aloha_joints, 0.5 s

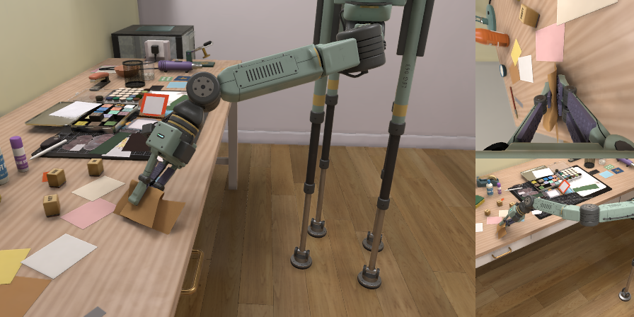R joints -11 97 106 69 -66 -44 -153, 976 -296 793, 66 -25 -71, -71 10 -70, 8. Torso joints 589. Camera 1497 138 1192, -83 -36 -43, -40 92 0
[-0.195, 1.685, 1.854, 1.201, -1.160, -0.764, -2.664, 0.07, 0.589]

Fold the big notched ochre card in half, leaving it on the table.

[-0.180, 1.689, 1.839, 1.164, -1.186, -0.778, -2.631, 0.30, 0.589]
